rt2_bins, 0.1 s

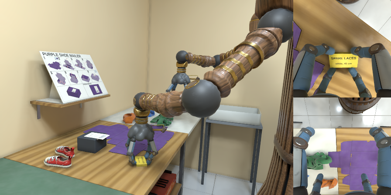R 541 -225 237, 0 0 -100, 71 71 0, 195, tips 0 -110 179, 109 0 179, 0 109 179, -109 0 179. L 595 283 17, 0 0 -100, -97 23 0, 70, tips 0 46 177, 44 2 176, -2 -43 177, -44 -1 177. Base. Camera 206 1184 471, 37 -91 -16, -92 -38 3

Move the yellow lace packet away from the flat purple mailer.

0 128 128 128 128 128 128 0 128 128 128 128 128 128 128 128 128 128 128 128 128 128 130 128 128 128 183 128 128 128 128 128 128 128 128 128 128 128 128 128 128 128
